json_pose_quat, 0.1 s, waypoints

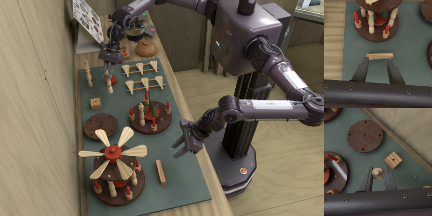R 675 -157 197, 41 41 -82, 71 -71 0, 20. L 529 379 196, 59 -16 -79, -26 -96 0, 37. Base. Camera 810 978 1127, -24 -65 -72, -94 35 0
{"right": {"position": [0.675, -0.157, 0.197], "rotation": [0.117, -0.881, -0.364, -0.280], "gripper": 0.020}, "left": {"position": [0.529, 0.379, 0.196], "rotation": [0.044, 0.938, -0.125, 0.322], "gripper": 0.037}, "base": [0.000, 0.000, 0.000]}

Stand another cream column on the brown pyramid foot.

{"right": {"position": [0.642, -0.119, 0.205], "rotation": [0.113, -0.881, -0.368, -0.276], "gripper": 0.000}, "left": {"position": [0.529, 0.380, 0.196]}, "base": [-0.001, 0.000, 0.000]}
